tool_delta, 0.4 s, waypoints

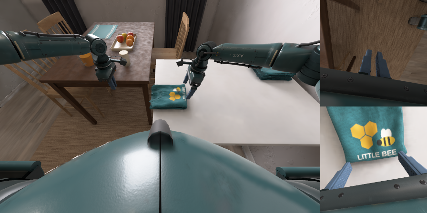R 144 429 425, -18 98 0, 1 1 100, 108. L -246 412 430, -1 100 0, -5 0 -100, 12. Base. Head 0 54. Camera 1284, 0 81 58, 100 0 0

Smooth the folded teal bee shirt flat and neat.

R497501520500502500500 B500500500
